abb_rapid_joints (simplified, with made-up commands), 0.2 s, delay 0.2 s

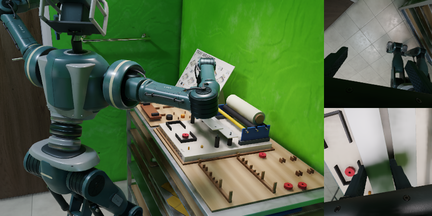R joints 80 99 -70 125 -83 98 -23, 294 -422 117, -1 0 -100, 77 -64 0, 43. L joints 2 134 10 94 135 -96 10, 356 412 328, 0 0 -100, 0 -100 0, 110. Torso joints 356. Base. Camera -857 -905 640, 80 47 -37, 52 -86 3
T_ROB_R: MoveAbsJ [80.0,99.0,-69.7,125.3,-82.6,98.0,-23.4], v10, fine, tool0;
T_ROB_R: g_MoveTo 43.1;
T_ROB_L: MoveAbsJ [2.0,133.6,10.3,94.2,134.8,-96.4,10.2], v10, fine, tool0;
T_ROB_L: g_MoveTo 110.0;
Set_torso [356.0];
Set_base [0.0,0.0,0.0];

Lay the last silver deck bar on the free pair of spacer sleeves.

T_ROB_R: MoveAbsJ [82.9,103.1,-74.3,125.3,-83.6,96.4,-27.3], v100, fine, tool0;
T_ROB_R: g_MoveTo 32.1;
T_ROB_L: MoveAbsJ [2.0,133.7,10.3,94.2,134.8,-96.5,10.2], v10, fine, tool0;
Set_base [-0.1,-0.2,0.0];
